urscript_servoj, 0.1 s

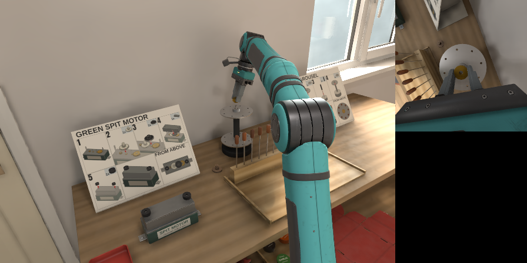R joints 19 21 64 18 100 77, 821 -188 260, 1 31 -95, 100 -6 0, 29. Base. Camera -115 296 651, 85 -27 -46, -34 -94 -8
servoj([0.3279, 0.3639, 1.1098, 0.3098, 1.7452, 1.3400])
rq_move(188)
set_base([0.000, 0.000, 0.0000])

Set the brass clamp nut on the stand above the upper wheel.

servoj([0.3276, 0.3623, 1.1173, 0.3095, 1.7390, 1.3389])
rq_move(255)
